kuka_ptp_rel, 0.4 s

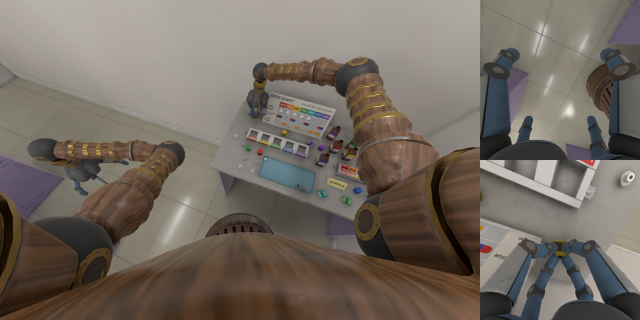R joints 24 82 -115 65 93 -64 3, 806 -161 59, 0 0 -100, 77 64 0, 18, tips 0 -19 179, 18 -1 179, -1 18 179, -17 0 179. L joints -7 47 87 105 -48 -102 42, 437 652 71, 0 0 -100, 69 -73 0, 195, tips 0 110 179, 110 0 179, 0 -110 179, -110 0 179. Torso joints 422. Camera 101 -4 846, 44 -4 -90, -8 -100 0

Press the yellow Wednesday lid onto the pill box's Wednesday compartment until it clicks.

R: PTP_REL {A1 1.26, A2 1.54, A3 0.95, A4 2.47, A5 0.00, A6 -1.31, A7 0.86}
R: GRIP(3.1)
